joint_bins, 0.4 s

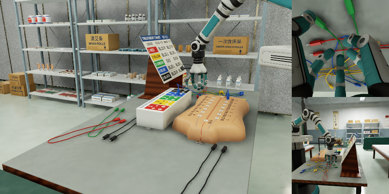R joints -22 57 83 -3 41 119, 623 218 54, -1 -5 -100, -8 -100 5, 62, tips 0 -76 147, 20 -7 146, 12 16 146, -12 17 147, -20 -7 146. Torso joints 767. Base. Camera -628 981 395, 91 -31 -27, -32 -95 -1

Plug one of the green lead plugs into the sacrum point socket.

116 133 120 132 128 137 100 128 128 128 128 128 128 128 128 128 128 128 128 128 128 128 128 128 128 128
